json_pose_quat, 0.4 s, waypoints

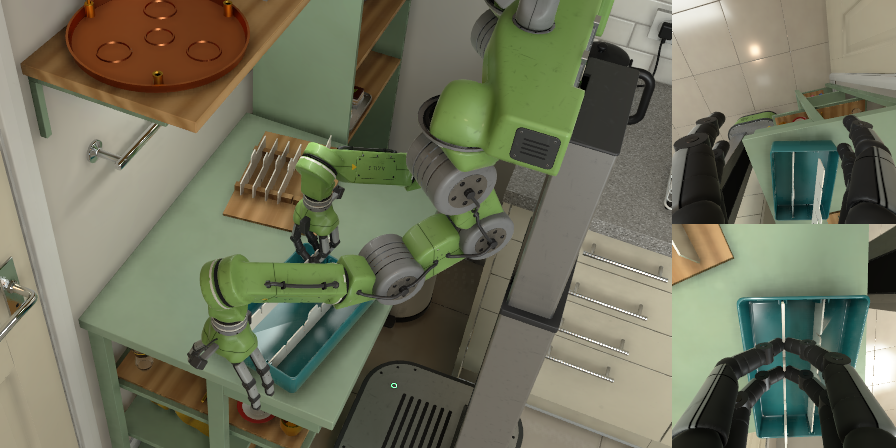R 349 52 881, -2 1 -100, -98 21 2, 0, tips 18 -6 145, 18 6 145, -18 6 146, -18 -6 145. L 346 463 972, 0 -1 -100, 97 -26 0, 126, tips 18 74 147, 18 -74 147, -18 -74 147, -18 74 147. Base. Camera -60 1252 2269, 21 -67 -71, -93 -37 8
{"right": {"position": [0.349, 0.052, 0.881], "rotation": [0.007, 0.628, -0.778, -0.009], "gripper": 0.000, "thumb": [0.018, -0.006, 0.145], "index": [0.018, 0.006, 0.145], "middle": [-0.018, 0.006, 0.146], "ring": [-0.018, -0.006, 0.145]}, "left": {"position": [0.346, 0.463, 0.972], "rotation": [0.003, 0.794, 0.608, -0.001], "gripper": 0.126, "thumb": [0.018, 0.074, 0.147], "index": [0.018, -0.074, 0.147], "middle": [-0.018, -0.074, 0.147], "ring": [-0.018, 0.074, 0.147]}, "base": [0.000, 0.000, 0.000]}

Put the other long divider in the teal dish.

{"right": {"position": [0.349, 0.050, 0.861], "rotation": [0.005, 0.628, -0.778, -0.010], "thumb": [0.018, 0.022, 0.126], "index": [0.018, -0.034, 0.115], "middle": [-0.018, -0.034, 0.115], "ring": [-0.018, 0.032, 0.116]}}
